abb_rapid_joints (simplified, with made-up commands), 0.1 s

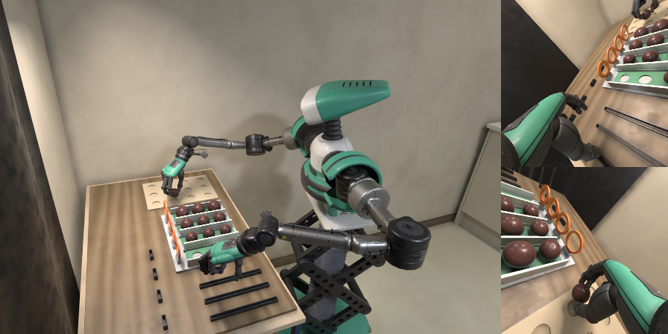R joints 64 35 -44 76 74 -66 -24, 639 -160 928, 6 7 -100, 67 74 9, 33, tips 15 22 124, 24 70 125, 6 70 125, -10 40 62, -21 40 56. L joints 86 98 -79 118 91 -46 0, 465 378 978, 9 -3 -100, -94 34 -10, 71, tips 14 -4 125, 24 -90 126, 7 -89 125, -10 -40 66, -21 -39 59. Torso joints 242. Base. Camera 501 1096 1681, -13 -88 -45, -99 12 4
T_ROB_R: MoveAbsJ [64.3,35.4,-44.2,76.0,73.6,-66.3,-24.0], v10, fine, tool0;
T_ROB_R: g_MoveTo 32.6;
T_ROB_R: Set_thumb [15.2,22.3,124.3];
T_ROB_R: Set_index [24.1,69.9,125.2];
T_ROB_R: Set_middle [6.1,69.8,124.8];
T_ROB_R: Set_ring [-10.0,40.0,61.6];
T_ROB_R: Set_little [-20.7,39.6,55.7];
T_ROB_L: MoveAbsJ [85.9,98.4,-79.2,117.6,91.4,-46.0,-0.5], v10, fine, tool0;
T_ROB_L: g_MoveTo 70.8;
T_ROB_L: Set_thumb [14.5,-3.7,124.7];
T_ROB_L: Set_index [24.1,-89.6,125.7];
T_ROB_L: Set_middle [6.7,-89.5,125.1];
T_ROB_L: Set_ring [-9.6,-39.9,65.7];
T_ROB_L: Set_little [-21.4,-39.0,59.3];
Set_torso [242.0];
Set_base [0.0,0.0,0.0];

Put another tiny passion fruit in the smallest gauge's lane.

T_ROB_R: MoveAbsJ [66.0,34.9,-44.8,82.7,71.0,-69.2,-15.9], v300, fine, tool0;
T_ROB_R: g_MoveTo 17.9;
T_ROB_R: Set_thumb [15.8,32.5,122.4];
T_ROB_R: Set_index [23.5,63.9,124.1];
T_ROB_R: Set_middle [6.0,64.7,123.0];
T_ROB_R: Set_ring [-10.1,40.1,59.4];
T_ROB_R: Set_little [-20.9,39.6,54.5];
T_ROB_L: g_MoveTo 70.9;
T_ROB_L: Set_thumb [14.7,-3.4,124.5];
T_ROB_L: Set_index [24.0,-89.7,125.7];
T_ROB_L: Set_middle [6.6,-89.5,125.1];
T_ROB_L: Set_ring [-9.7,-40.1,65.0];
T_ROB_L: Set_little [-20.8,-39.1,58.4];
Set_base [-0.1,-0.1,0.0];
